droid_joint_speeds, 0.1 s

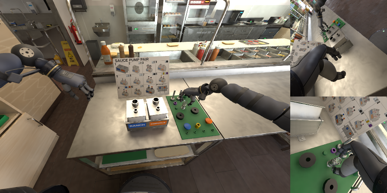R joints 74 57 -82 93 88 -49 -12, 585 -245 74, 0 0 -100, 71 70 0, 37, tips 15 21 125, 24 73 126, 6 73 125, -10 40 66, -21 39 60. L joints 98 76 -86 102 126 -82 -58, 441 322 232, -1 0 -100, -10 100 0, 44, tips 15 -17 124, 23 -76 126, 6 -77 125, -10 -40 66, -21 -39 59. Torso joints 649. Base. Camera 131 5 563, 71 4 -71, 6 -100 0

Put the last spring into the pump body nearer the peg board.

[0.00, 0.00, 0.00, 0.00, 0.00, 0.00, 0.00, 0.82, 0.000, 0.015, 0.000, 0.000, 0.000, 0.000, 0.000, -0.021, 0.000, 0.000, 0.000, 0.000, 0.000, 0.000, 0.000, 0.00, 0.00, 0.00, 0.00, 0.00, 0.00, 0.00, 0.54, 0.000, 0.000, 0.000, 0.000, 0.000, 0.000, 0.000, 0.000, 0.000, 0.000, 0.000, 0.000, 0.000, 0.000, 0.000, 0.000, 0.000, 0.000, 0.00]
